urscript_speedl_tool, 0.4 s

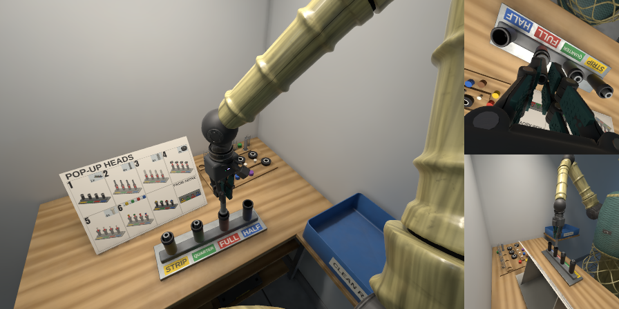R -29 480 411, 0 100 -1, -79 0 -61, 13. Base. Camera 712, 0 63 78, 100 0 0

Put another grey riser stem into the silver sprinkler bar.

speedl(in_tool([0.001, 0.000, 0.058, 0.00, 0.00, 0.00]), a=5)
rq_move(241)
set_base([0.000, 0.000, 0.000])
